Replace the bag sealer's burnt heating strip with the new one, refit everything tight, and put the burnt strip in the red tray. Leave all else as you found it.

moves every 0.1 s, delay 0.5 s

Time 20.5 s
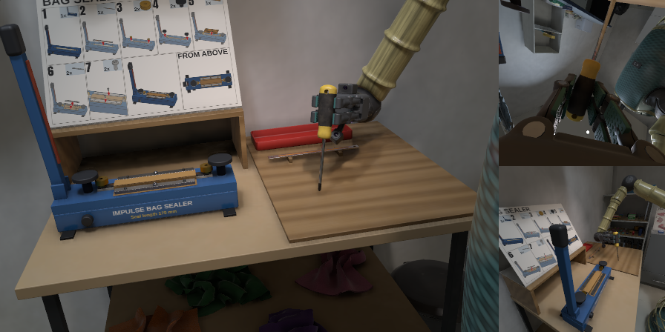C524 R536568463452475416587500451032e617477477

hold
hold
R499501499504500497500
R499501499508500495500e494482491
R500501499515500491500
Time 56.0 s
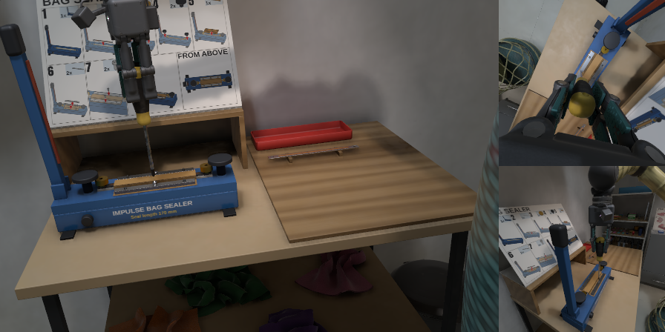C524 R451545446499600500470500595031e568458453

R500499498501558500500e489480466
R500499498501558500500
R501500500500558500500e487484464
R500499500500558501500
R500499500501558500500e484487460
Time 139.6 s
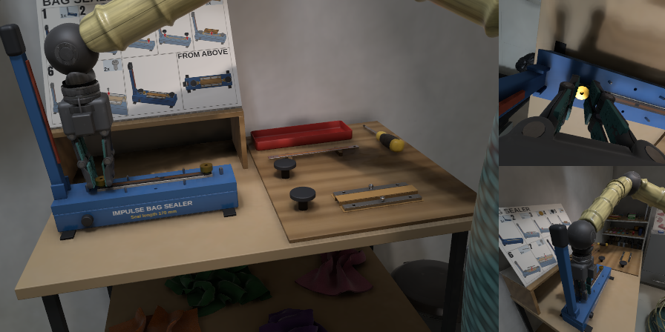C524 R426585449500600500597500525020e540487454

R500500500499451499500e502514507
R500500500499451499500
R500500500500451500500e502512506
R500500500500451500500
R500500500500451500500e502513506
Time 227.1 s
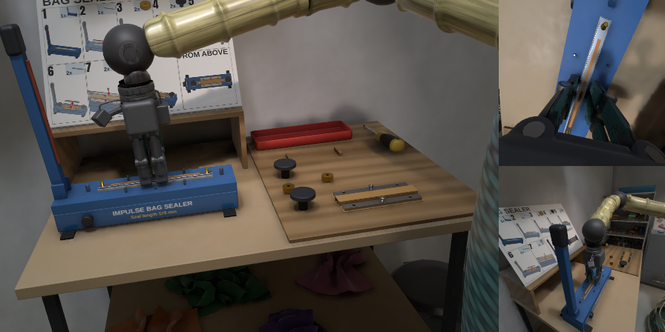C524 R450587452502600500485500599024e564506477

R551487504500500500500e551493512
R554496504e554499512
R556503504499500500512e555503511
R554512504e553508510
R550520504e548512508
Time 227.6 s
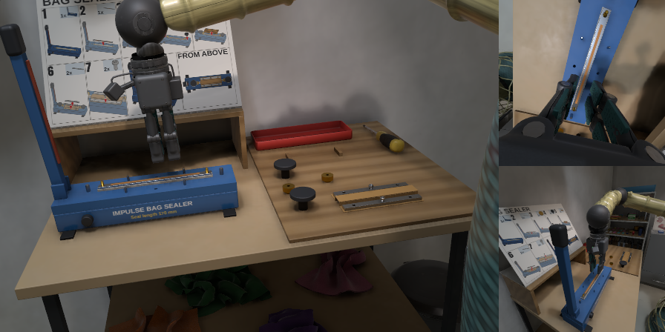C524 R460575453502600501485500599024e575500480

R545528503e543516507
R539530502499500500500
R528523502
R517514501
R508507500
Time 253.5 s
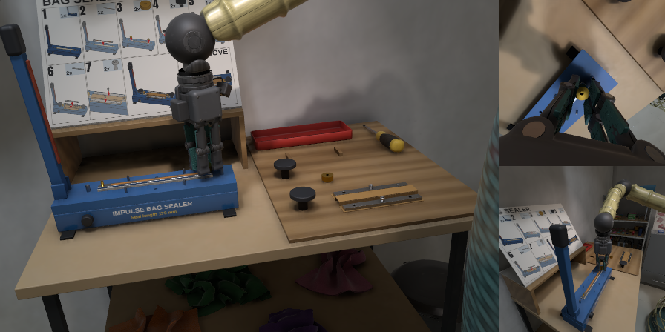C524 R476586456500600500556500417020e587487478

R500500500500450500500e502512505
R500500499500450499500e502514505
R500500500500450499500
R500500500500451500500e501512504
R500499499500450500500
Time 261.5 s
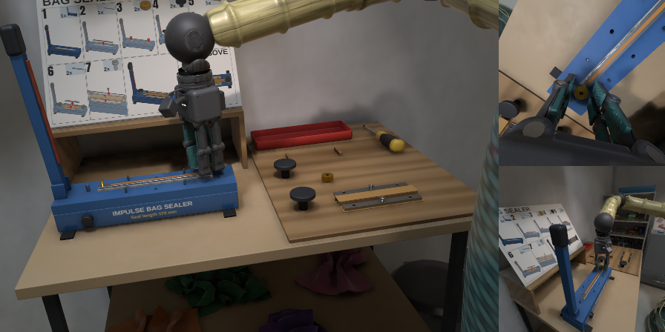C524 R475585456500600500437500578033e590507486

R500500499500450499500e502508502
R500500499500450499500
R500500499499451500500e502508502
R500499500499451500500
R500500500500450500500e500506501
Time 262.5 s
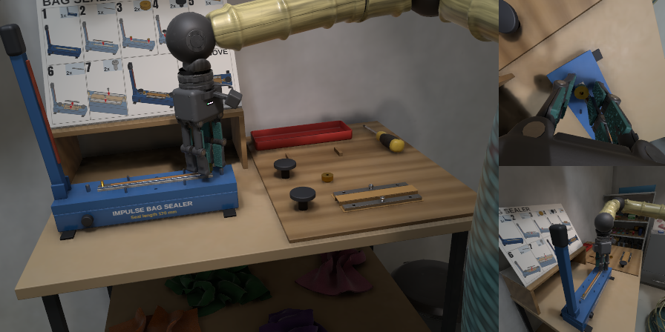C524 R476585456500600500447500415033e591515488

R500500500501549500500
R500500500500549500500e500494499
R500500500500548500500e499497499
R500500500500549501500
R500500499501549501500e500495499
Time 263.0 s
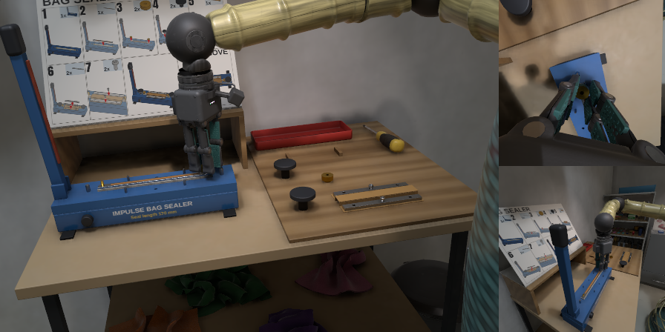C524 R476585456500600500449500414020e591515488

R500500499501548500500
R499500500500549500500e498493498
R499500500500549501500
R499500500500548501500e501494499
R500500500500549500500
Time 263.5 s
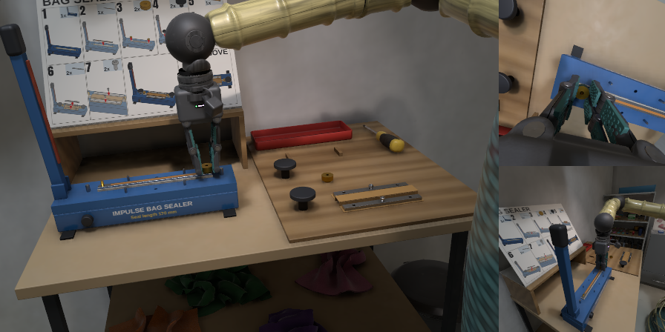C524 R476585456500600500400500490020e591511487

R500500500501549500500e499493498
R499500500501548500500
R499500500501549501500e499493498
R499500500501548501500
R499500500501532500500
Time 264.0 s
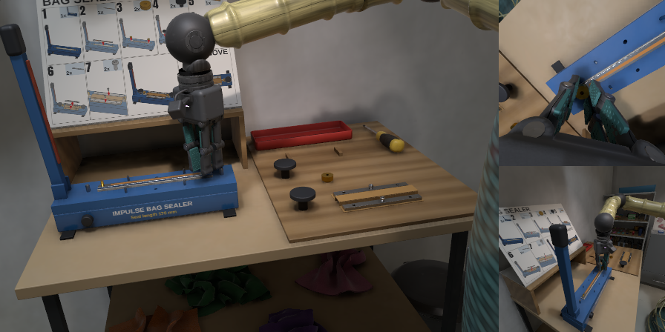C524 R476585456500600500433500574020e590508486

R499500500500512500500
Re501503501
hold
hold
R499500500501516500500
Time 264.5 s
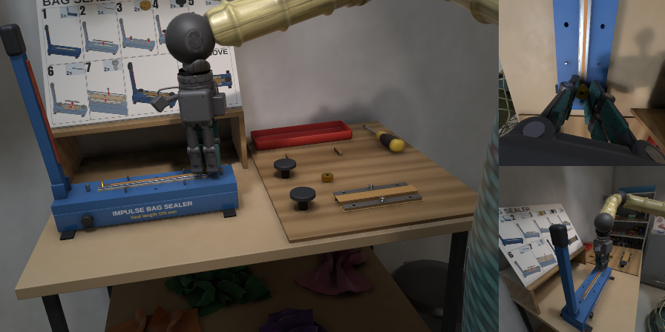C524 R476586456500600500519500598020e590503485

R499500499501533500500e499494498
R499500499501539501500
R499500500501537501500e499493498
R500500500500524500500
hold
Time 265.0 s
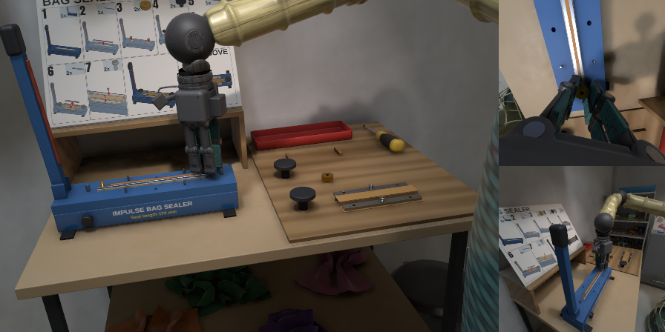C524 R476586456500600500530500595020e589503485

hold
hold
R499500499500518500500
R499500499500535500500e499493497
R499500499501540500500
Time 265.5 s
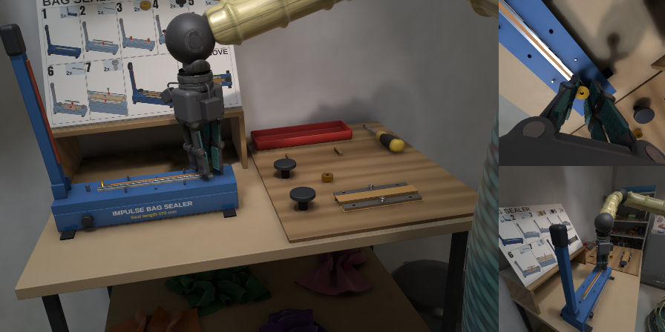C524 R476586456500600500578500563020e589500484

R500500500501538500500e499492497
R500500500500526501500
hold
hold
hold
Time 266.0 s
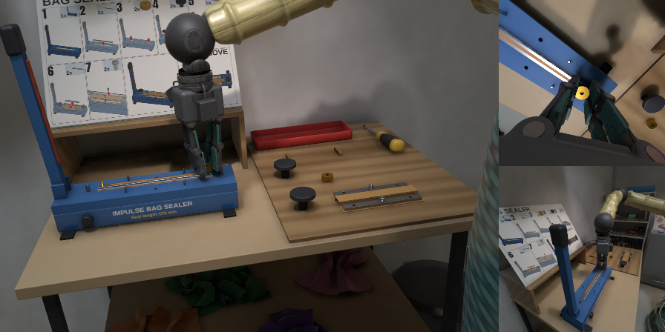C524 R476586456500600500591500541020e589498483

R499500499500501500514
hold
hold
R500499500
R500497500
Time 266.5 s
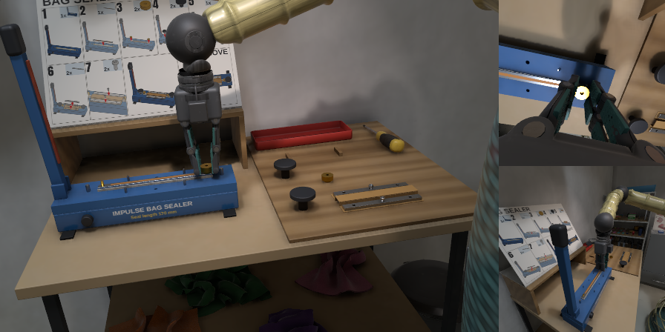C524 R476586456500600500600500506021e589496482

R500494500
R503488500500497500500
R508480501500493500500e511494500
R517476503500486500500e520495502
R528476505500475499500e531499505
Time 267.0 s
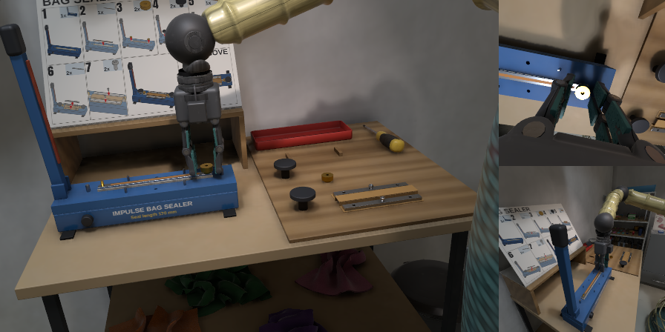C524 R475586456500600500600500505035e589496482

R538480507500466499500e540502506
R545488509500460500500e548508507
R549496509500456499500e551513507
R550502509500455499500e550516505
R548509509499456499500e550520504
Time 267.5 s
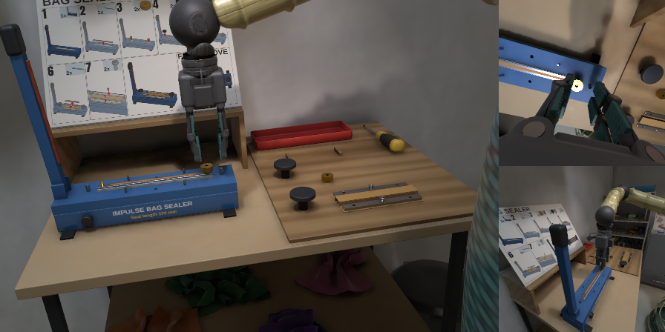C524 R479577457500600500599500517035e594493482

R546517509500458499500e548524503
R543525508500461499500e543524501
R540530507500464499500e538524499
R532526506500471499500e530519498
R521518504500481499500e519512498
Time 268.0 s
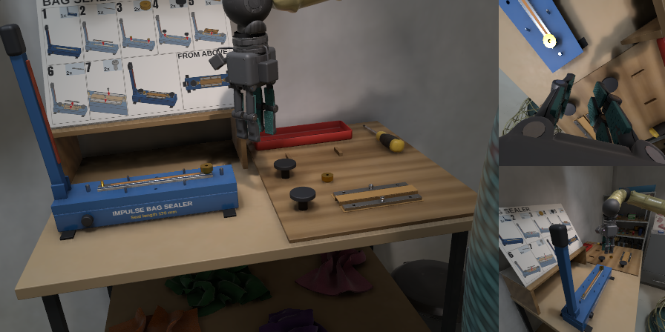C524 R504572461499600500560500580035e621498486

R511510502500489499500e510507499
hold
hold
hold
R503503500
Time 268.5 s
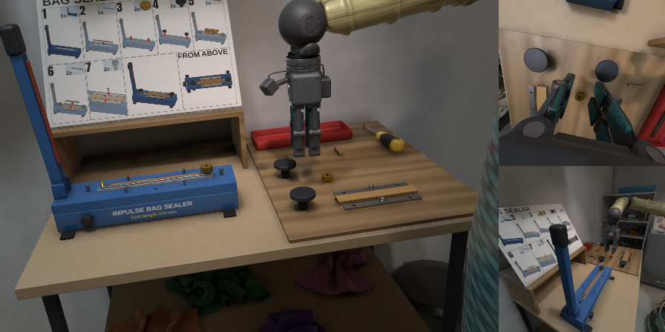C524 R526585466499600500494500600035e644511487

R506507500
R510512501
R512516502
R512519502
R510518501
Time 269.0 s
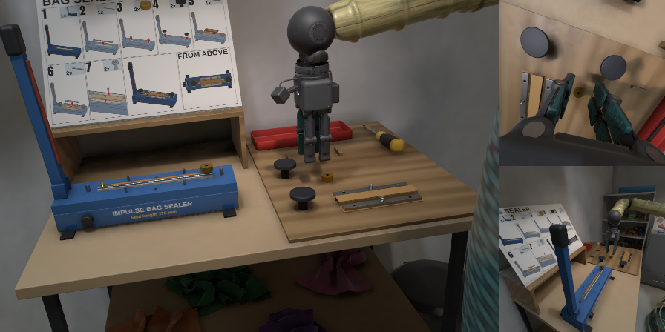C524 R529588467500600500484500599035e646513486

R506515500
R502512499
R500508499e499506501
R499505500
hold
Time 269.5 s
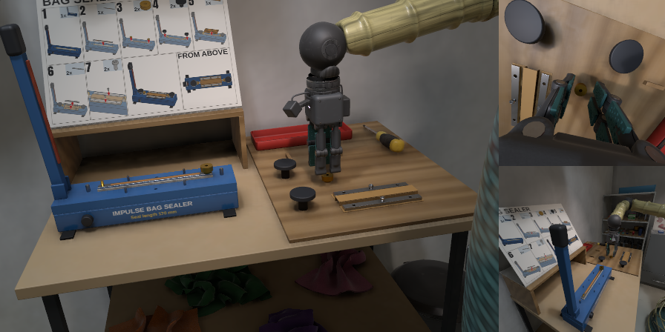C524 R535596468500600500484500599035e651516486

hold
R500500499500500500465
hold
hold
hold
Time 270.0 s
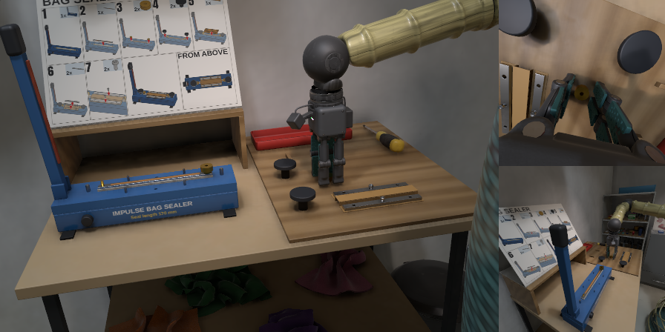C524 R536601468500600500484500599035e652519486

hold
hold
R500495500
R499490499
R493482498500497500500
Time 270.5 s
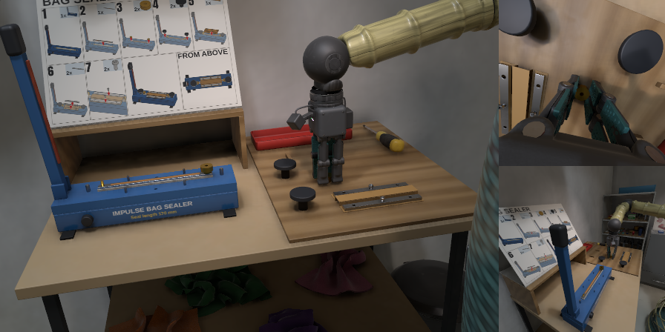C524 R536601468500600500484500599022e652519486

R485474497500492500500
R474467495500485500500e475483503
R464464493500480499500e464481505
R458464493500477499500e458481505
R455464493500475500500
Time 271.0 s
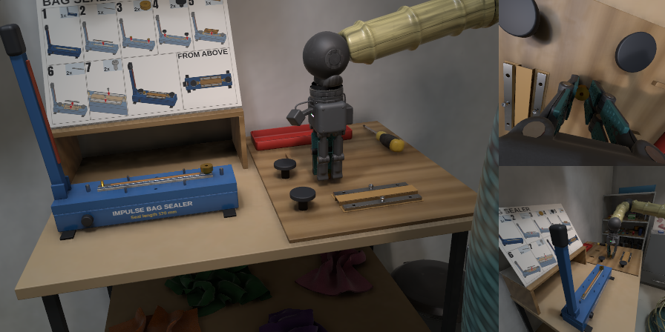C524 R536598468500600500484500599021e653518486

R452470491500473501500
R450478491500472501500e450485500
R446487491500470500500e446493500
R444495491500468500500e443498499
R443499490500467501500e444501497
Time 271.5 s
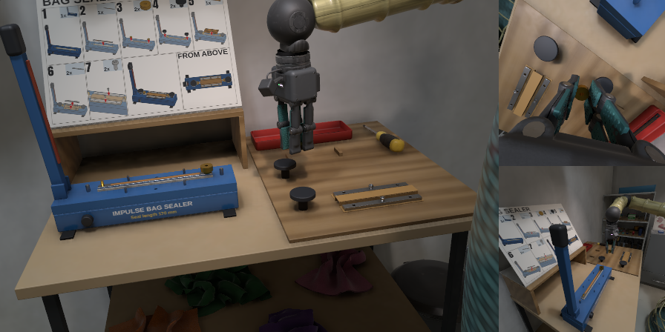C524 R518580465501600500451501587021e637509487

R442500490501467501500e444502494
R442501490501467501500e444505492
R442500490500467501500e445504489
R443500490500468501500e446506487
R442500490500468501500e446507484
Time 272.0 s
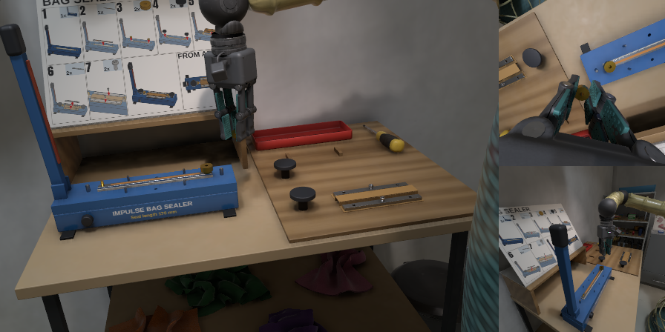C524 R489571460501600499411501546021e608502487

R443503490501468501500e447510482
R444506491501468501500e448512480
R450514492500471501500e454515481
R457519493500476501500e462518483
R469520496501483501500
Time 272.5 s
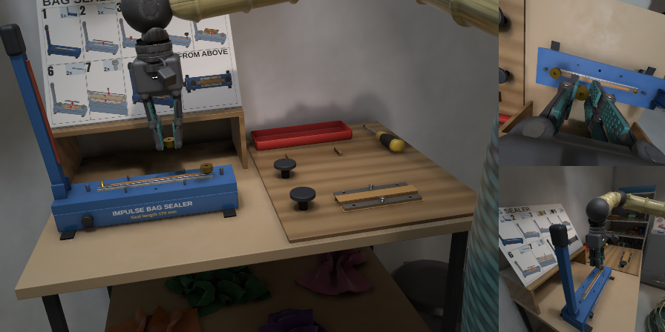C524 R457571454501600499401501484021e576504481

R481515498501489501500
R492507500
R499502501500499501500
R501500501
hold
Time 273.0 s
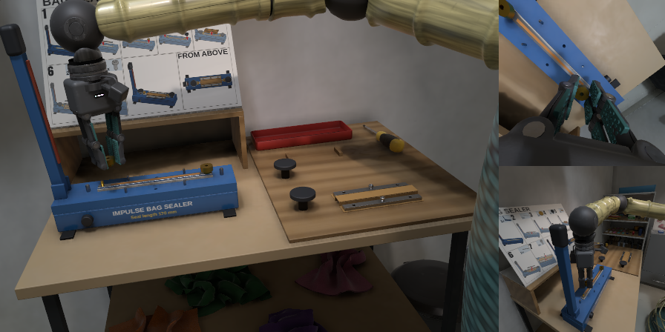C524 R429578449501600499423500436021e549512470

hold
R501501500
R501503500
R501506499
R501508499
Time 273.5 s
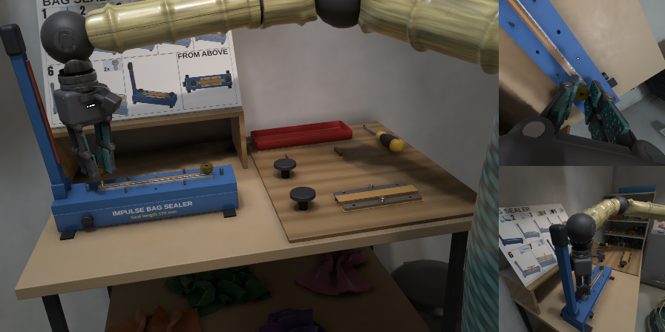C524 R426581448500600500428500431021e544514468

R500508499
R500507499
R500505499
R500503499
R500501499
hold
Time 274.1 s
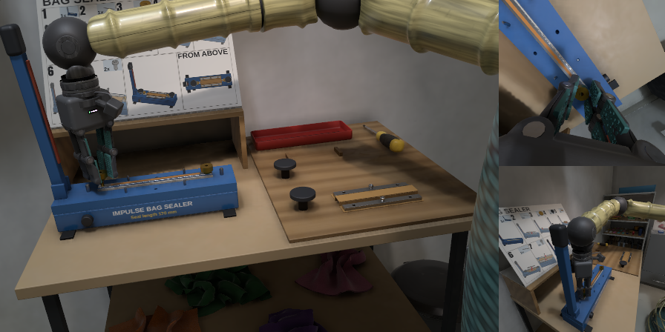C524 R426584448500600500428500431021e544515468

hold
R500500500501520500500e500501500
R500501500501541500500
R500501500500548500500e499494498
R500501500500549500500
R500501500501549500500e500493498
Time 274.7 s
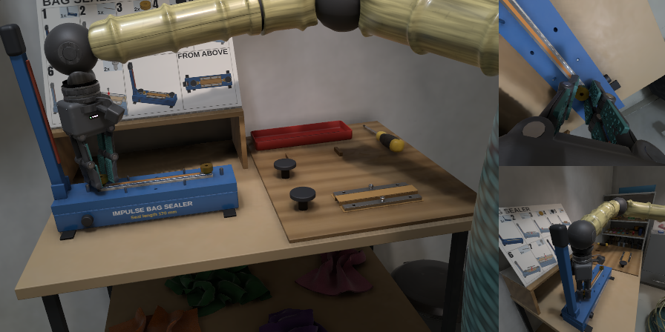C524 R426585448500600500428500431021e544516468

R501501500501550500500
R501501500500549501500e500494499
R501501500501549500500
R501501500501548500500e499494498
R501501500501549500500
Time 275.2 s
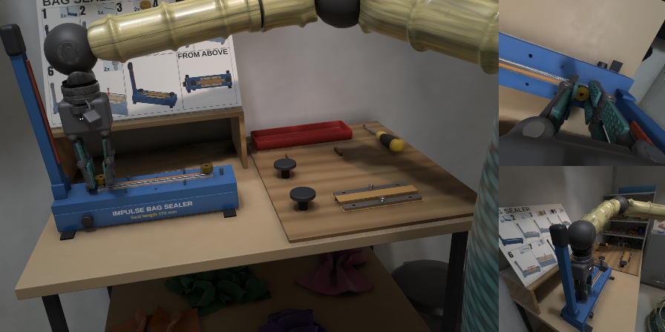C524 R426585448500600500400500492021e544514467

R501501500501549500500e499491497
R501501500501549500500
R501501500501548500500e499490496
R501501500501548500500
R501501500501549500500e499490496
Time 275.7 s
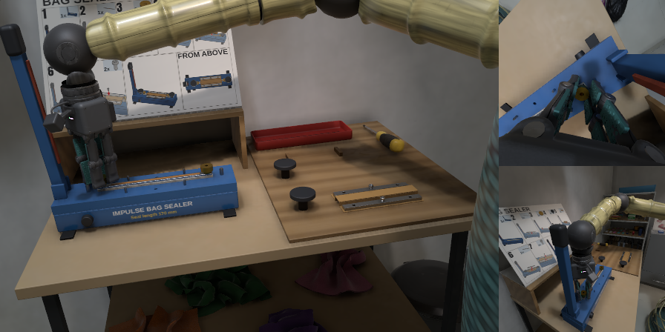C524 R426586448500600500435501576021e544510466

R501501499501550500500
R501501499501549500500e498490495
R501501499501548500500
R501501500500549500500e499489495
R501501500500549500500
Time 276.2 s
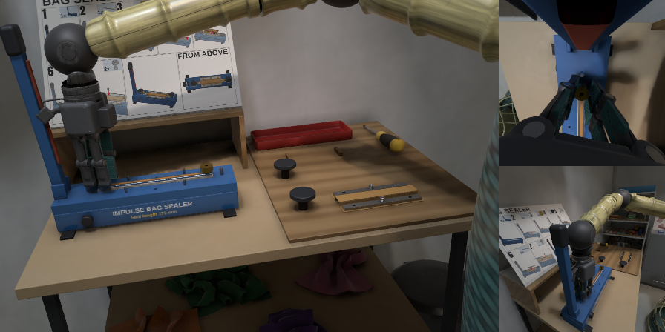C524 R426586448500600499522501597021e543504464

R501501499500549500500e497488493
R501501499500549500500
R501501499500549500500e497488493
R501501499501549500500
R501501500501549500500e496487491
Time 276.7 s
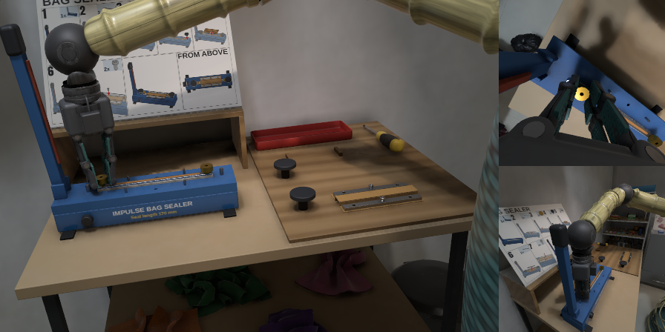C524 R426586448500600500592500539021e542499462

R501501500501545500500
R501501500501528500500
hold
hold
hold
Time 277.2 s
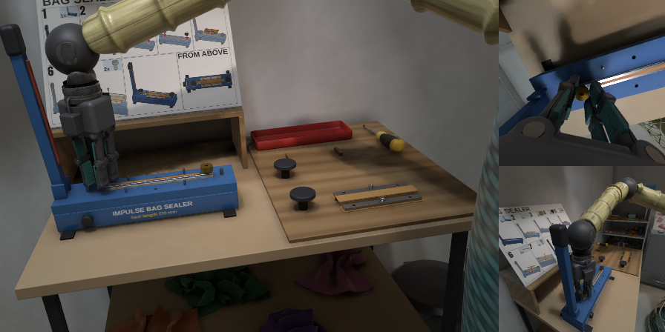C524 R426586448500600499586500449021e541491457

R500501500500479500512e502508506
R500501500500458500500
R500501500501451500500e503514509
R500500499501450500500
R500500499500451499500e502516509
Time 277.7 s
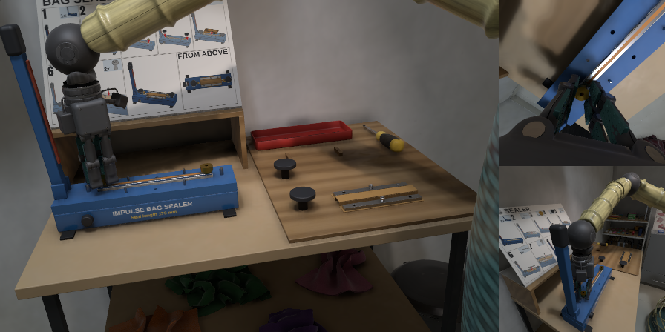C524 R426586448500600499555500417021e540487455

R500500500500451499500
R500501500500451500500e502514508
R500499499500452500500
R500499499500451499500e501513506
R500500500500451499500
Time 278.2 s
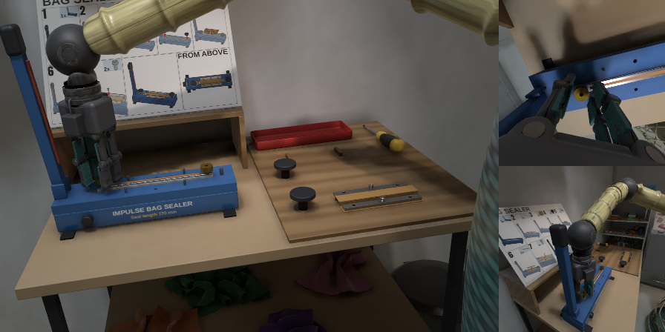C524 R426586448499600500596501471033e542493459

R499500500499452500500e501512505
R500500500500451500500
R501500500500452500500e502511505
R500499499500452500500
R500500500500451499500e500510503
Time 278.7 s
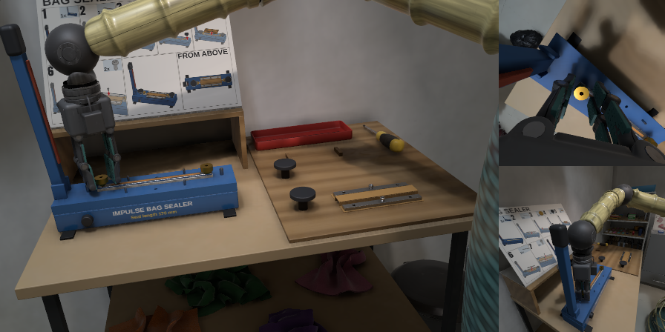C524 R426586448500600500579500561033e543500463

R499500500500451499500
R499500499500451500500e501509503
R500499499500451500500e501511504
R501500500500451500500
R500500500500452500500e501508503
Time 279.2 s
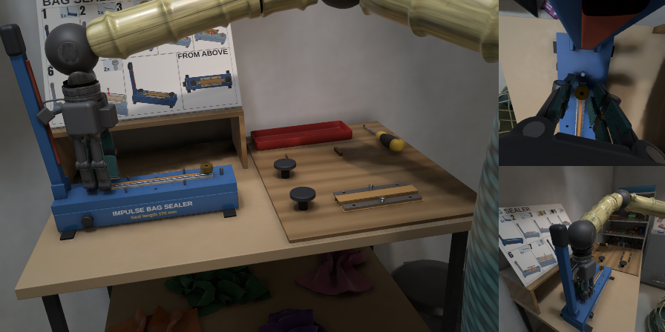C524 R426586448500600500499500600033e544506465

R500500500500451499500
R500500500500451499500e500508502
R500500499500451500500
R500500500500451500500e502509503
R500499500500452500500
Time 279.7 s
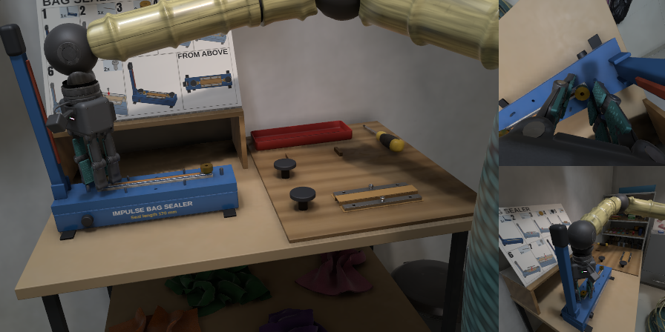C524 R426586448500600500418500558033e544511467

R500500500500459499467e500506501
R500500499500493500500
R500500499500530500500e500497499
R500499500500546500500
R500499500500548500500e500493498
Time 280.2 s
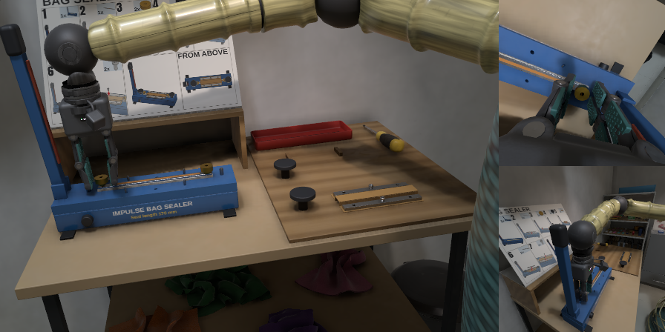C524 R426585448500600501405500467033e544515468

R500499500500550500500
R500499500500549501500e501493499
R500499500501549501500
R500499500501549500500e500494498
R500499500500548500500
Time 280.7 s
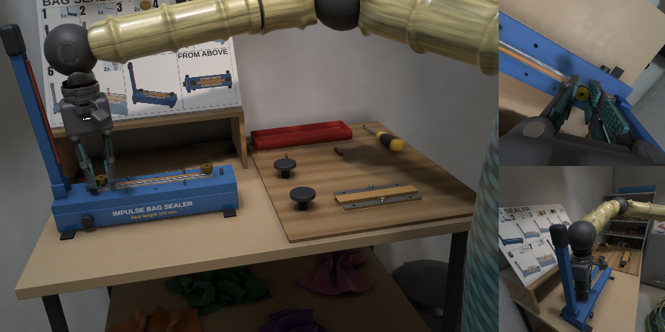C524 R426586448500600500404500473020e544515468

R500499500500548500500e499491497
R500499500501549500500
R500499500501549500500e500492497
R500499500501549500500
R500499500501549501500e499489496
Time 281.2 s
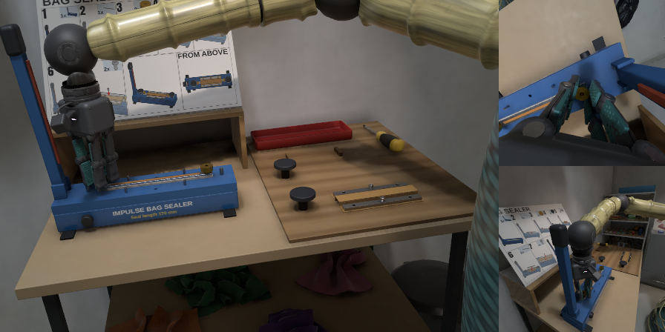C524 R426586448500600500422500563020e544511467

R500500500501549501500
R500500500500549500500e499490496
R500500500500549500500
R501500500501549500500e499489495
R501500500501549500500
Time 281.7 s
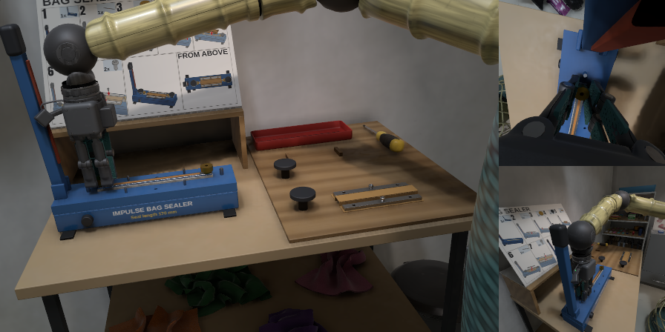C524 R426586448501600500505500600020e543506465

R500500500501548500500e498489494
R500500500501549500500
R500500500500549500500e498487493
R501500500500549500500e498488493
R501500500501549500500
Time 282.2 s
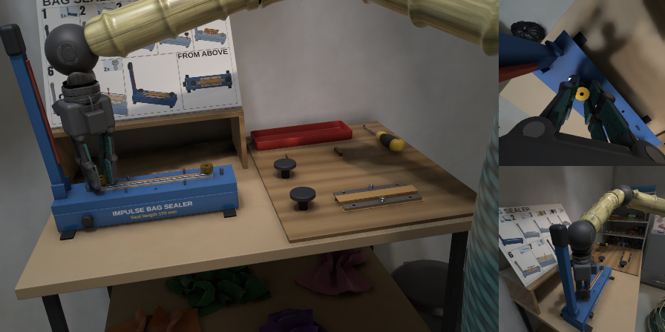C524 R426586448500600499583500555020e543500463

R501500500501549500500e496486491
R500500500501545500500
R501500500500528500500
hold
hold
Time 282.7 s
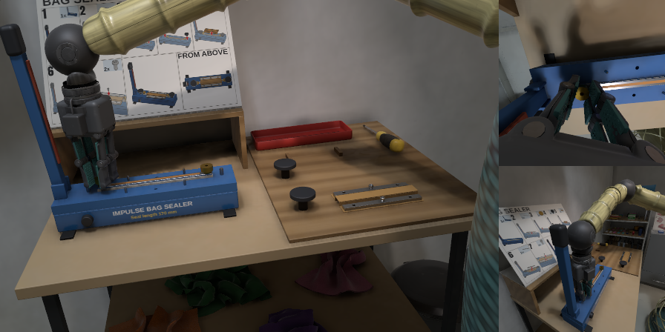C524 R426586448500600499594500466020e541494459

hold
R500500500501479500513e502508505
R500500500500458500500
R500500500500451500500e504514510
R500500499500450500500e503515510
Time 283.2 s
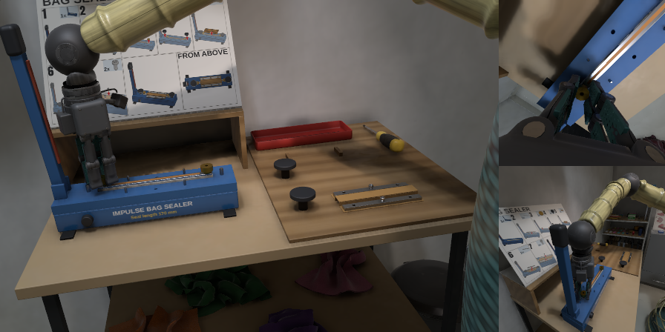C524 R426586448500600499556500417020e540488455

R499500498500451499500e502515508
R500499500500452499500
R500500500500451500500e502512507
R500499500500451500500e503514508
R500500500500451499500
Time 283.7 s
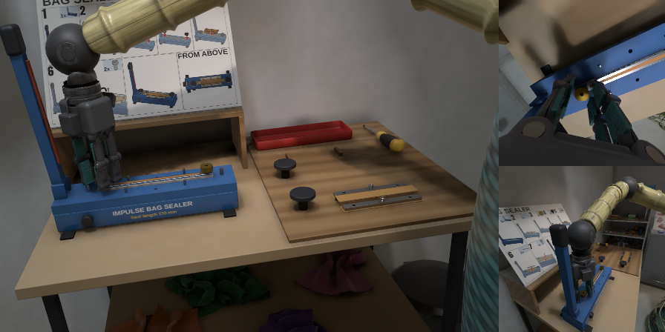C524 R426586449499600500589500454033e541492458

R500500500500452499500e501512505
R500500499499451500500
R500500500499451500500e502511505
R500499500500451500500e501510504
R500500499500451500500e500511504
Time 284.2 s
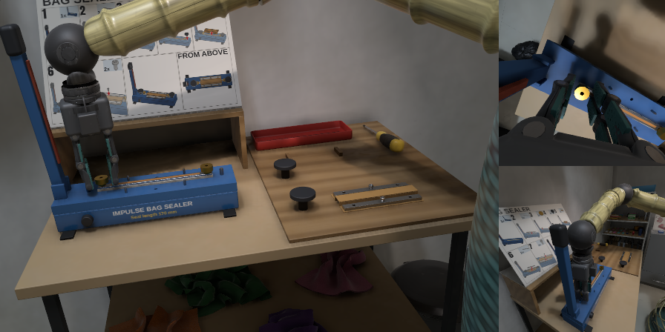C524 R426586448500600500589500545033e543500462

R500500499500452499500
R500500500500451500500e500509503
R500500499500451500500
R500500500500452500500e500509503
R500499500500451500500e500509503
